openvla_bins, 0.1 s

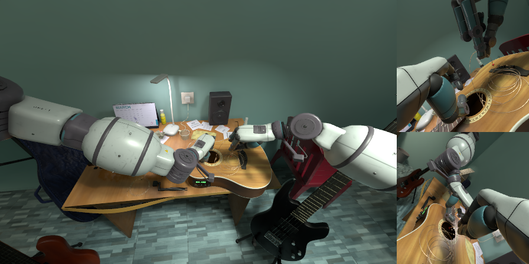R 145 64 600, -34 48 81, -92 -35 -18, 0, tips 21 50 154, 27 63 155, 9 56 78. L 51 91 680, 21 37 91, -36 89 -28, 4, tips 24 -41 133, 27 -76 135, 9 -55 92. Base. Head -6 40. Camera 636, 0 -76 -64

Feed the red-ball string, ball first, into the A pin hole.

128 128 128 139 126 119 0 128 128 128 128 128 128 128 128 128 128 128 128 128 128 128 8 128 128 128 128 128 128 128 128 128 128 128 128 128 128
